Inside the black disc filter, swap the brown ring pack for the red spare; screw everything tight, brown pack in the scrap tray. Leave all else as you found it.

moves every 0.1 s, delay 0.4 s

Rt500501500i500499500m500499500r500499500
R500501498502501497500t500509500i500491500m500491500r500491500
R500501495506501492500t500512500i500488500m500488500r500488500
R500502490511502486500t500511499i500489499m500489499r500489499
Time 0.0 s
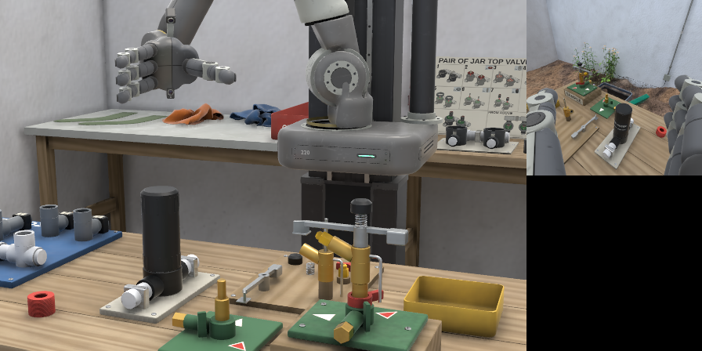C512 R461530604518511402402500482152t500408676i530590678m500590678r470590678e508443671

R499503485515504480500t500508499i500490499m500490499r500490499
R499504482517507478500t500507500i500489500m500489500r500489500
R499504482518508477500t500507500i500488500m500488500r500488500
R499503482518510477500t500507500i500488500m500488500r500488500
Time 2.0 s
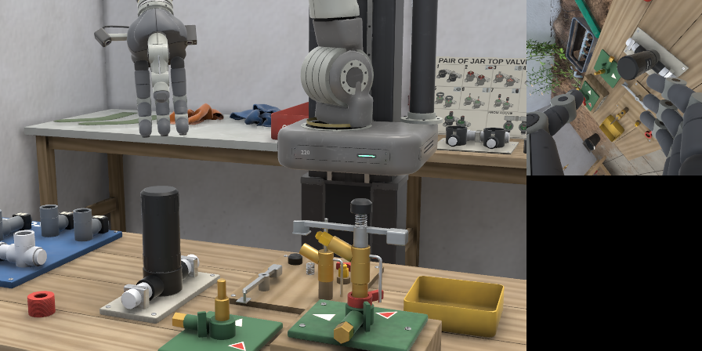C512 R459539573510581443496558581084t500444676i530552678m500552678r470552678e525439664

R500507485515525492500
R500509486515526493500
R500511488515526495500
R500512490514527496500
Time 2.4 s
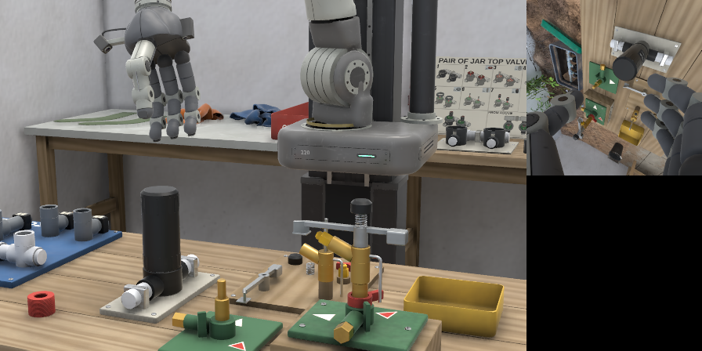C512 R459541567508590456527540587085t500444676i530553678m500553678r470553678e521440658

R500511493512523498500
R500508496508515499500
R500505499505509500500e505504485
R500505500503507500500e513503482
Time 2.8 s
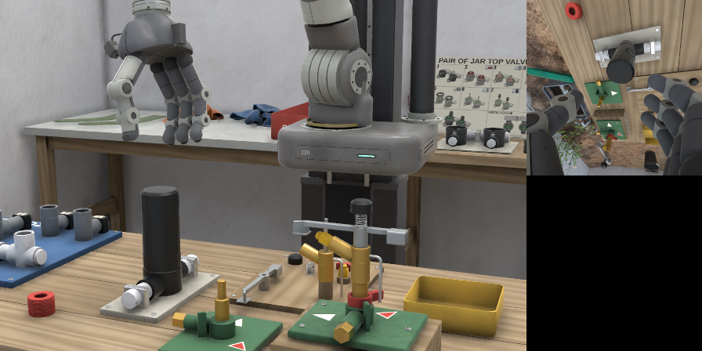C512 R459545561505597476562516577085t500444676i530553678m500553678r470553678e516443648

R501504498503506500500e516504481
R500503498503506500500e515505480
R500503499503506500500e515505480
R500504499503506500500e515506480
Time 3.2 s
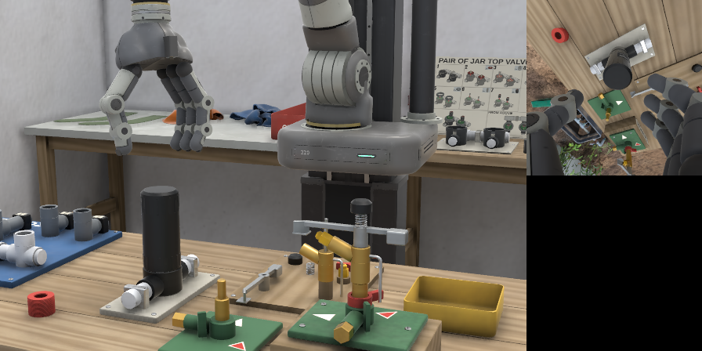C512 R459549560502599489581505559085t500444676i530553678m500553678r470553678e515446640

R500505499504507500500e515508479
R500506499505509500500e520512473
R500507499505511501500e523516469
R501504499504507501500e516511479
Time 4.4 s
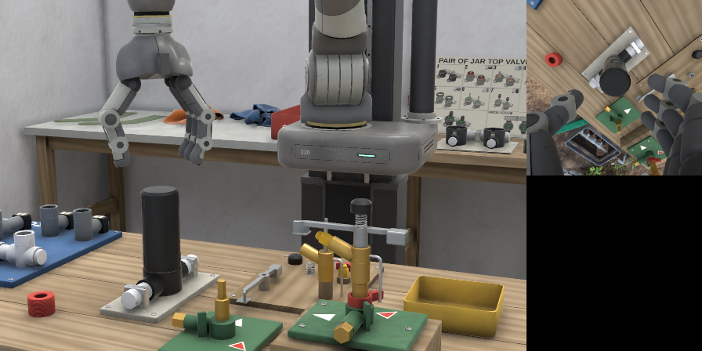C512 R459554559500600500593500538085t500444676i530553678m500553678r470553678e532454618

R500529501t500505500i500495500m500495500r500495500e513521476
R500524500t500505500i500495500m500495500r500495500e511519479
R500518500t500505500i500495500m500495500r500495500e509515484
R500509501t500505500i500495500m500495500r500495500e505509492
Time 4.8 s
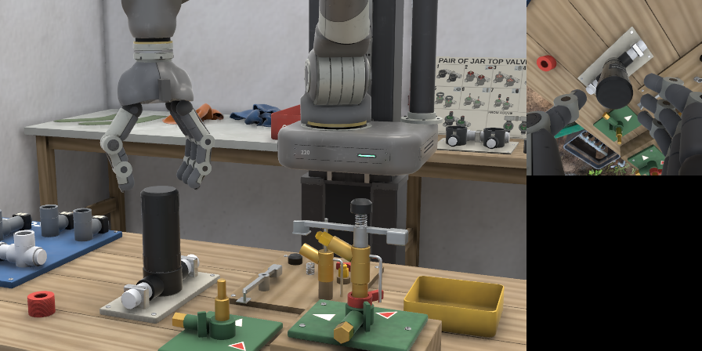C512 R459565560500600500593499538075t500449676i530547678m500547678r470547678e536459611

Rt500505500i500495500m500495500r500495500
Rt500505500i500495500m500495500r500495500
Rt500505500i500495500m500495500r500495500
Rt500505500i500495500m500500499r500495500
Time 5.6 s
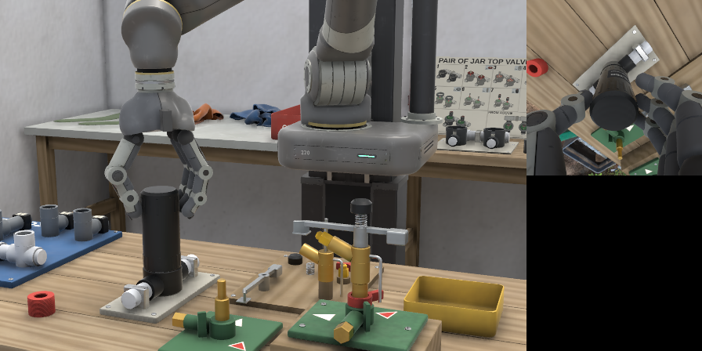C512 R459574560500600500592500538056t500459676i530536678m500538678r470536678e541468601

Ri500495500r500495500
R500500500i500495500r500495500
Ri500495500r500495500
Ri500495500r500495500
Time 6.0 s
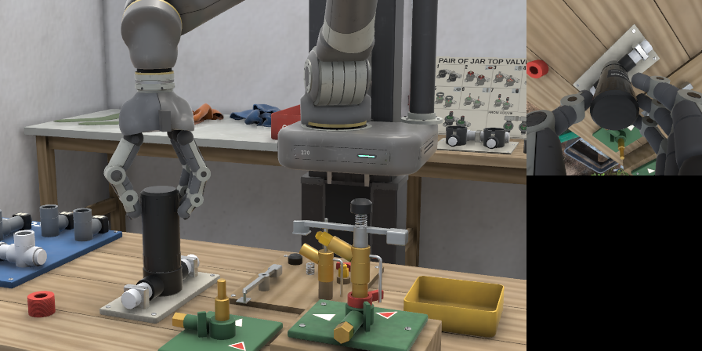C512 R459574560500600500593500536058t500459676i530531678m500540678r470531678e541469601

Ri500495500r500495500
Ri500495500r500500499
Rt500503499i500499499m500499499r500498499
Rt500513497i500495498m500494499r500493498
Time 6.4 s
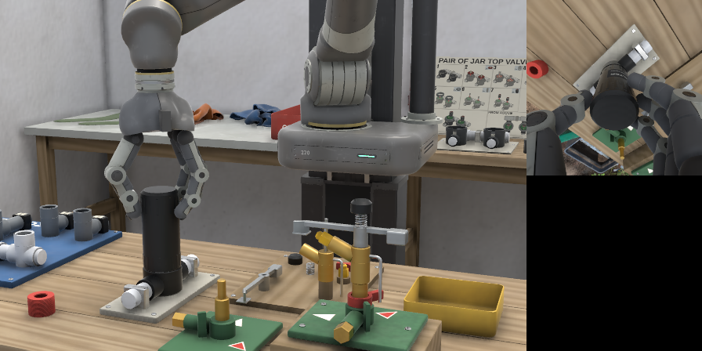C512 R459574560500600500593500536058t500458676i530524678m500540678r470525678e541469601

Rt500522495i500491497m500489498r500488497
R500500500500499500500t500526493i500487496m500486498r500486496
R500499500500493500500
R500499500500482500500t500525493i500487496m500485497r500485495
R500499500500470500500i500488496
R500499501499458500500
R500499501499451500500r500486496
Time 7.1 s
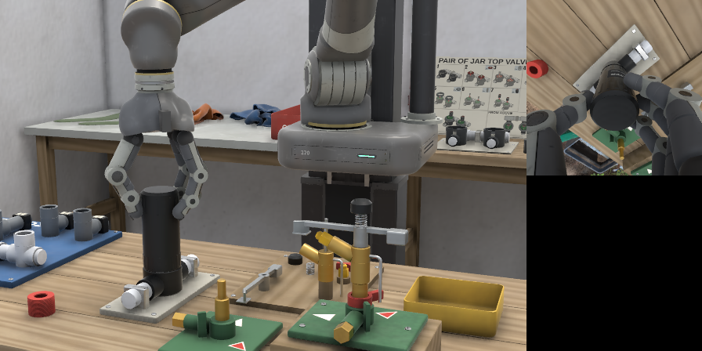C512 R459574560500600500593500538053t500461676i530521678m500538678r470523678e541469601

R500499501500448500500
R500499500500448500500
R500499501500448500500
R500499501499448500500
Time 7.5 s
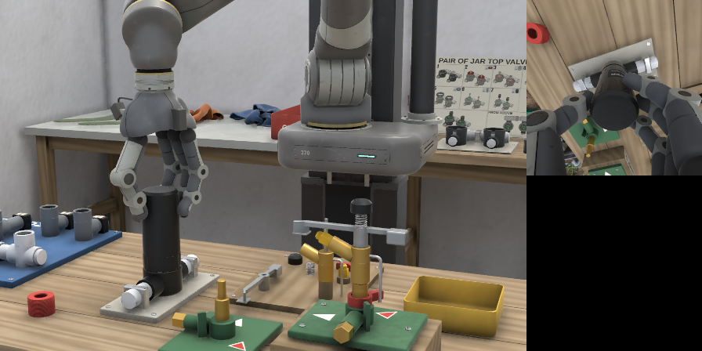C512 R459574560500600500563500578053t500461676i530520677m500538678r470522678e537465605

R500499501499448500500
R500499501500449500500
R500499501500449500500
R500499501500448500500
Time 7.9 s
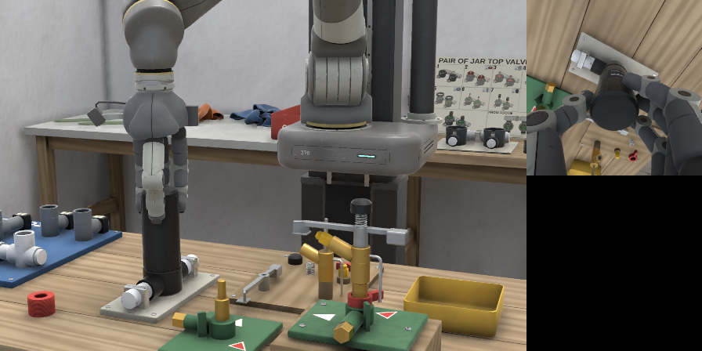C512 R459574559500600501488500599053t500461676i530520677m500537678r470522678e530460611

R500499502500449500500
R500499502500449500500
R500499502500449499500
R499499502500449499500
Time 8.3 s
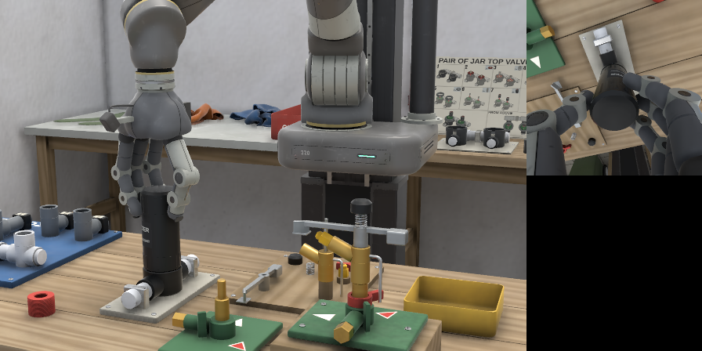C512 R459574559500600500421500561053t500461676i530520677m500537678r470522678e523456617

R499499502500449500500
R499499502500448500500
R499499502500448499500
R499499502500449499500
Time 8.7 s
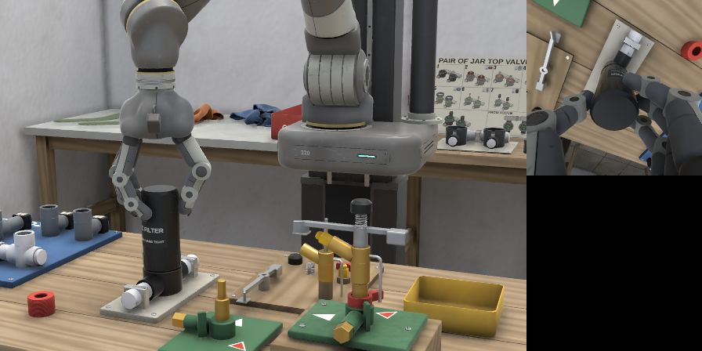C512 R459574559500600500401500488053t500461676i530520677m500537678r470522678e518455621

R499499501500449500500
R499499501500449500500
R499499501500449500500
R498499501501449500500
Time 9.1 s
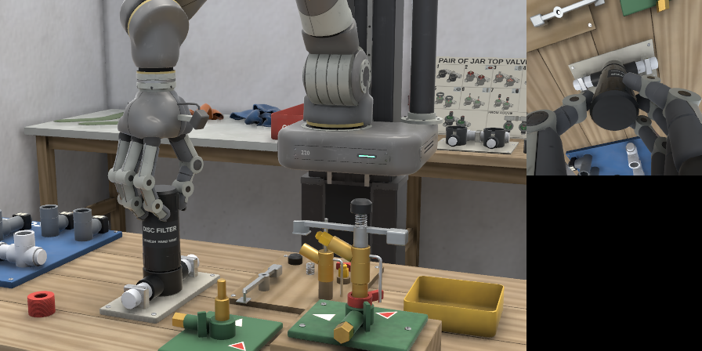C512 R459574559500600500440500420053t500461676i530520677m500537678r470522678e513454625

R498499501501448500500
R499499501500448499500
R499499501500449499500
R499499500501452500500
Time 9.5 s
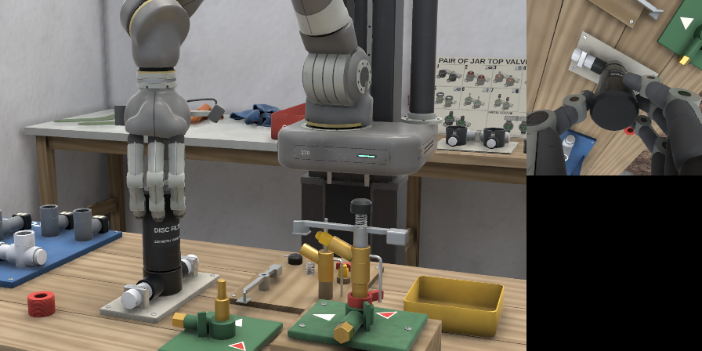C512 R459574560500600499504499400053t500461676i530520677m500537678r470522678e509453628

R499499500500458500500
R499499500500469500500
R499499500500485500500
hold
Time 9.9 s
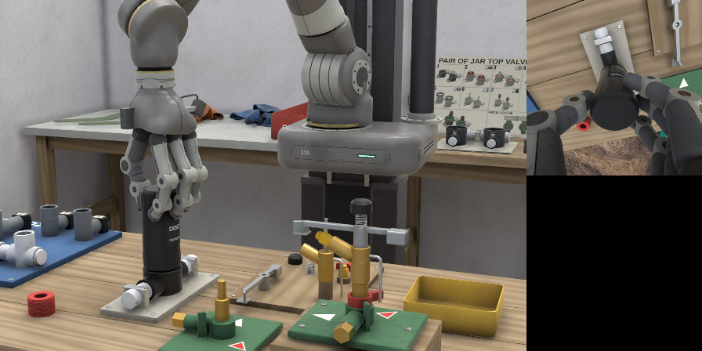C512 R459574560500600500579499439053t500461676i530520677m500538678r470522678e504453631

hold
R499500500500502501500t500522494i500491497m500488497r500488496
R500500500500503501500t500509498i500496499m500495499r500495498
Rt500499500i500501500m500501500r500501500
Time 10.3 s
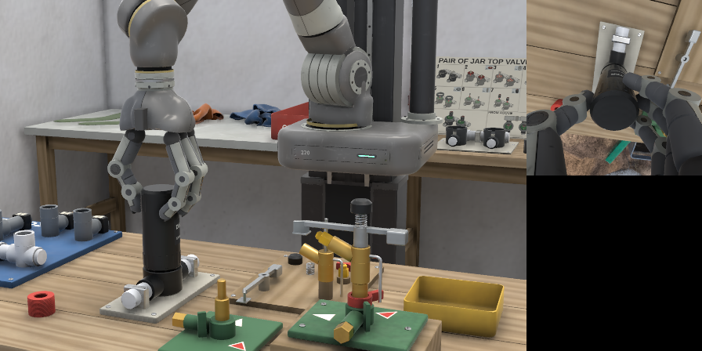C512 R459574560501600500596499473053t500461676i530520677m500538678r470522678e502454633

Rt500498500i500502500m500502500r500502500
R499500500501502500500t500497500i500503500m500503500r500503500
R500500500501505500500t500496500i500504500m500504500r500503500
R500500500500515500500t500491500i500514500m500509500r500514500
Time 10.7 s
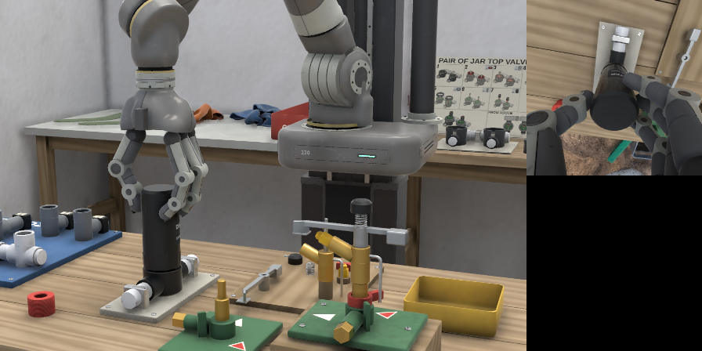C512 R459574560500600499596500471054t500461676i530520678m500538678r470523678e502453633

R500500500500526500500t500494500i500518500r500518499
R500500500500537500500t500498500i500523499m500503500r500517499
R501500499500546500500t500502500i500512500m500497500r500508499
R500500500500550500500t500502500i500504500m500495500r500502500
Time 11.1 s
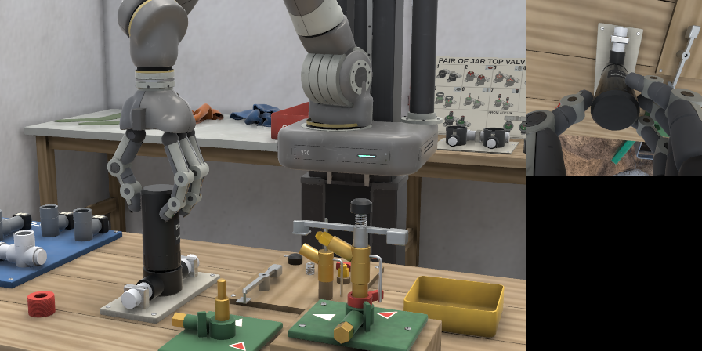C512 R459574560500600500594500465061t500458676i530524678m500542678r470527678e502454632

R500500500500551500500
R500500500500551500500
R500499500500551500500
R500499501500551500500m500499500
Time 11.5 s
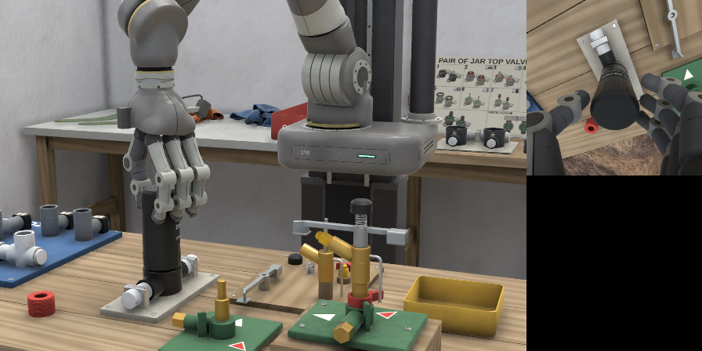C512 R459574560500600500557500418069t500454676i530545678m500546678r470544678e505453631

R500500501500551500500
R500500500500551500500
R500500500500551500500
R500500500500551500500
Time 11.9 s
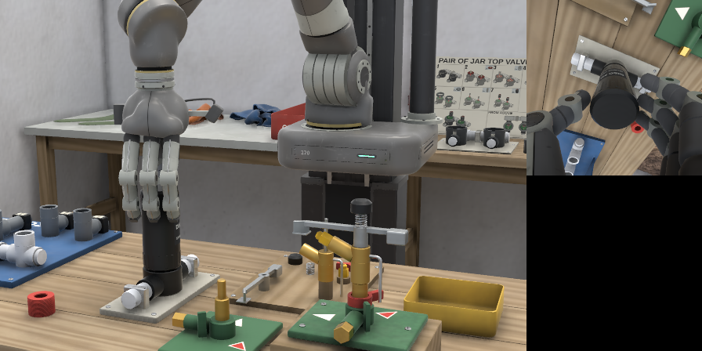C512 R459574560500600500482500402065t500455676i530543678m500543678r470543678e509453628

R500500500500551500500
R500500500500550500500
R500500500500550500500
R500500500500551500500
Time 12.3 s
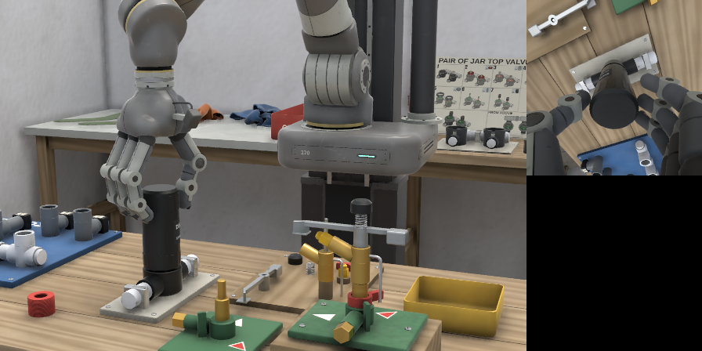C512 R459574560500600500424500435065t500455676i530543678m500543678r470543678e513454625

R500500500500551500500
R500500500500551500500
R500500500501551500500
R500500500501550500500e516506486
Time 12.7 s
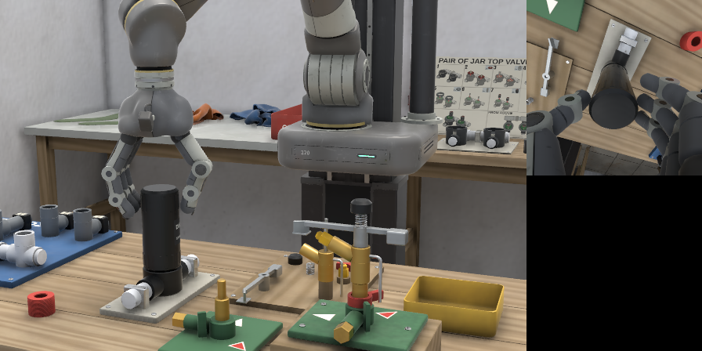C512 R459574560500600500400500508065t500455676i530543678m500543678r470543678e518454621

R500500500500550501500
R501501500500551501500
R500500500500551500500
R500500500500551500500
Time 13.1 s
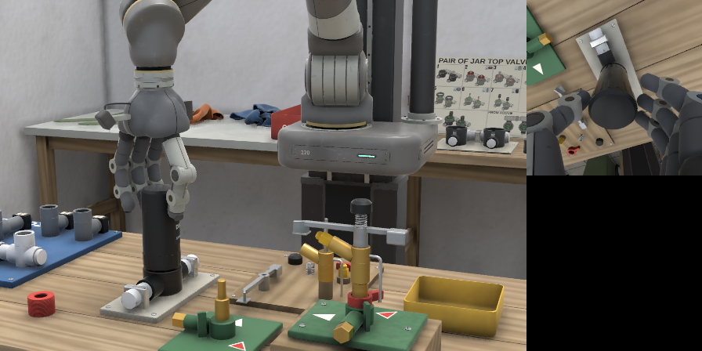C512 R459574560501600500443500582065t500455676i530543678m500543678r470543678e523456617

R500500500500551500500
R500500500500550500500
R500500500500549500500
R500500500500543500500
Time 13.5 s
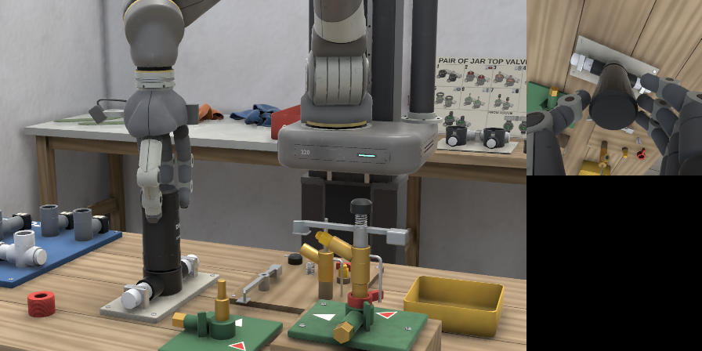C512 R459574560500600500518500598065t500455676i530543678m500543678r470543678e530459611

R500500500500535500500
R500500500500520500500
hold
hold
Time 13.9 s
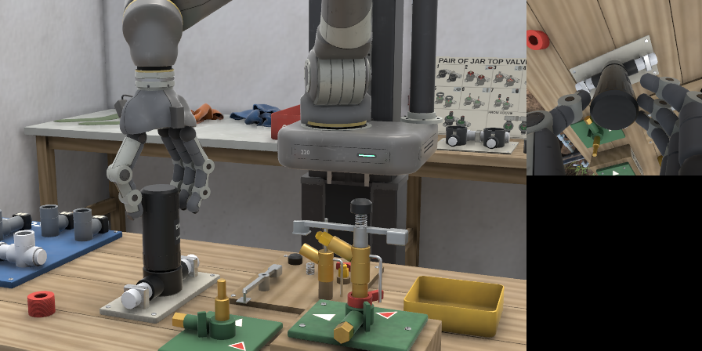C512 R459574560500600500580500559065t500455676i530543678m500543678r470543678e537464605

R500500501500501500500t500504500i500496500m500496500r500496500
R500500500500502500500t500505500i500495500m500495500r500495500e503505496
Rt500505500m500495500r500495500
Rt500505500i500495500m500495500r500495500
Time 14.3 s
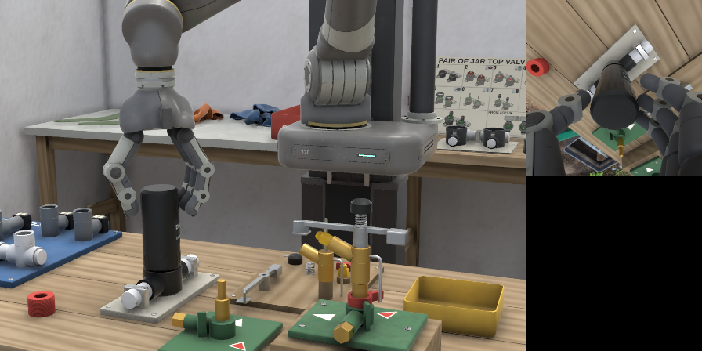C512 R459574560500600500593500537065t500455676i530543678m500543678r470543678e541468602

Rt500505500i500495500m500495500r500495500
Rt500501500m500501500r500495500
Rt500499500i500495500r500495500
Rt500499500i500496500r500495500
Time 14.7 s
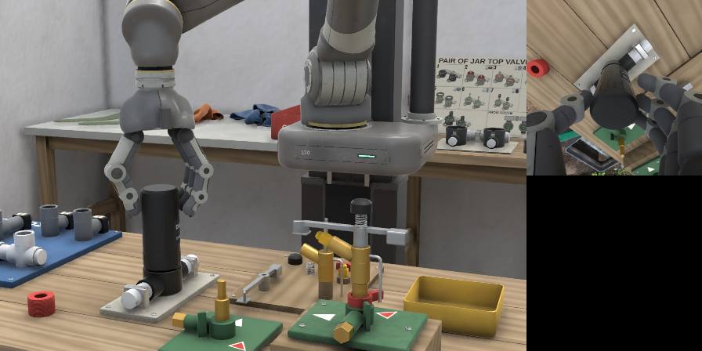C512 R459574560500600500593500536057t500459676i530539678m500539678r470539678e542469601

Ri500496500m500499500r500495500
Ri500496500m500499500r500495500
Ri500496500r500495500
Ri500496500r500495500
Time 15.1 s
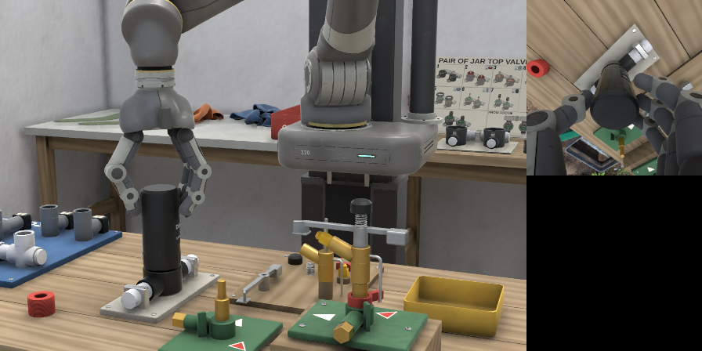C512 R459573560500600500593500536057t500459676i530533678m500540678r470533678e542469601

Ri500496500r500495500
Ri500496500r500495500
R500500500500499500500i500496500r500500501e502503497
R500500500500496500500i500496500r500501500e502504497
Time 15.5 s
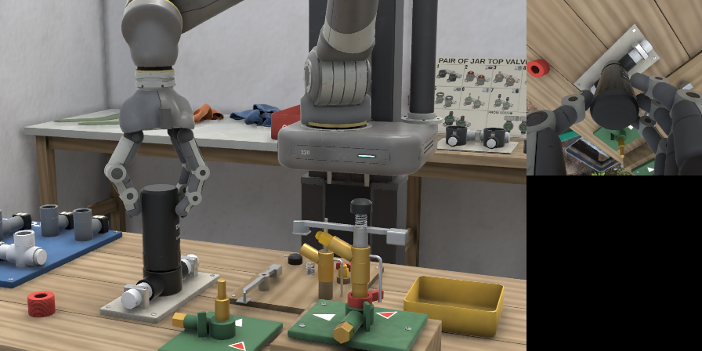C512 R459574560500600500593500536057t500459676i530529678m500540678r470527678e542469601

R500500500500486500500i500496501
R500500501500475500500t500504499i500499500m500498500r500496499
R499500501500463500500t500515497i500495498m500493499r500491498
R500500500500453500500t500524494i500490496m500488498r500487496
R500499500500449500500t500526493i500489496m500487497r500487496
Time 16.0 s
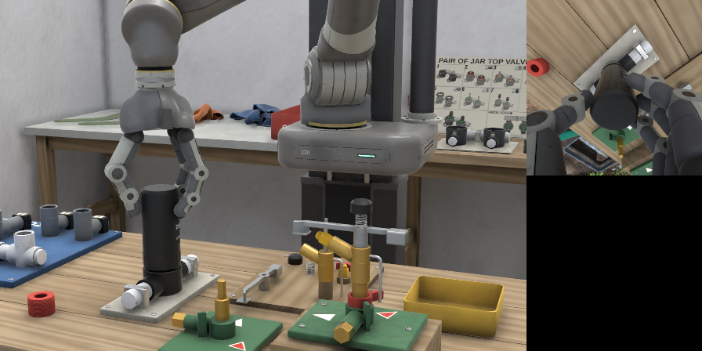C512 R459574560500600500593500537057t500459676i530525678m500539678r470525679e542470600

R500499500500448500500t500526492i500488496m500486497r500485495
R500499501500448500500
R500499501500449500500
R500499501500449500500
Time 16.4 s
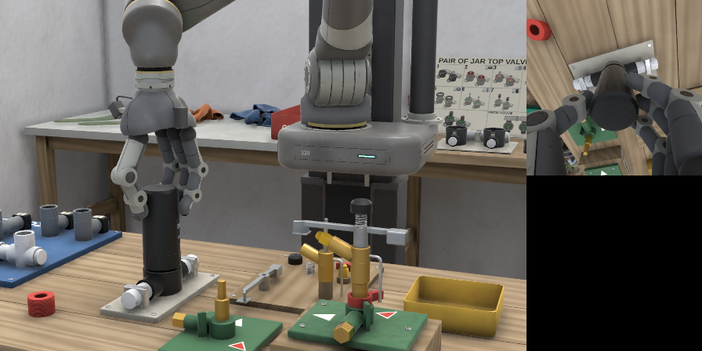C512 R459574560500600500567500574054t500461676i530522678m500538678r470523678e537465605

R500499501500449500500
R500499501500448500500
R500499502500448500500
R500499502500449500500
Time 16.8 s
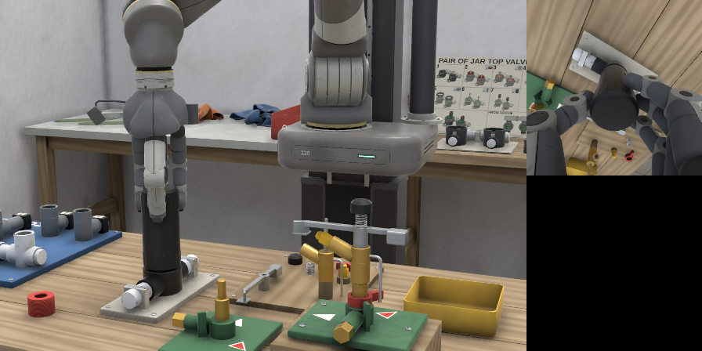C512 R459574559500600500484500599052t500462676i530521677m500537678r470523678e530459611

R500499502500449500500
R500499502500449500500
R499499502500448500500
R499499502500449499500
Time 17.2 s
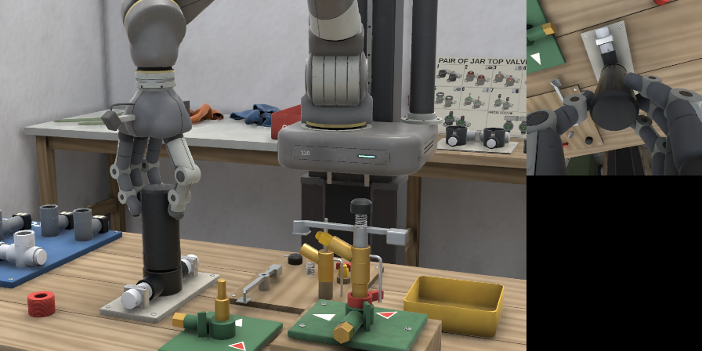C512 R459574559500600500419500558052t500462676i530521677m500537678r470523678e524456617

R499499502500449499500
R499499502500449500500
R499499502500449500500
R499499501500448500500
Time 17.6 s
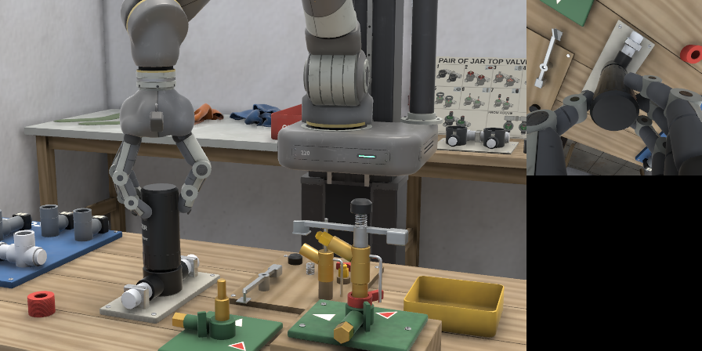C512 R459574559499600500401499483052t500462675i530521677m500537678r470523678e518454621

R499499501500448500500
R498499501500449500500
R498499501500449500500
R498499501500449500500
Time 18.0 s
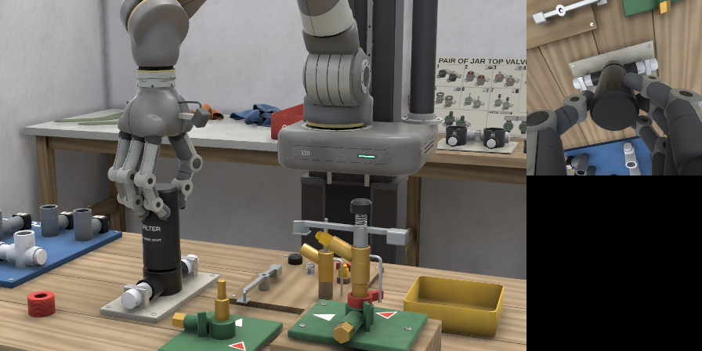C512 R459573559500600500442500418052t500462675i530521677m500537678r470523678e514454625

R499499500500449500500
R499499500501448500500
R499499500501450500500i500490497m500486497
R499499500500456500500
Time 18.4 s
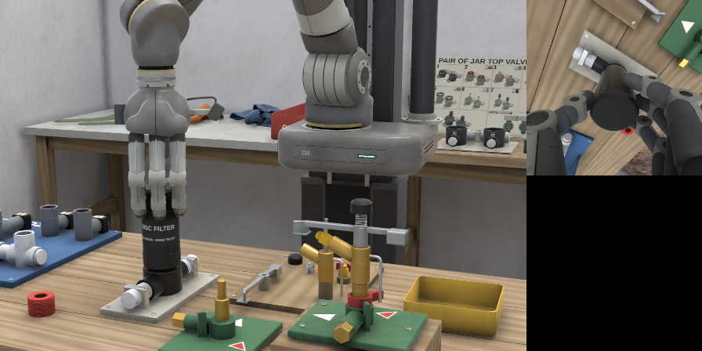C512 R459573560500600500508500400052t500462675i530521677m500537678r470523678e509453628

R499499500500465500500
R499499500500480500500
hold
hold
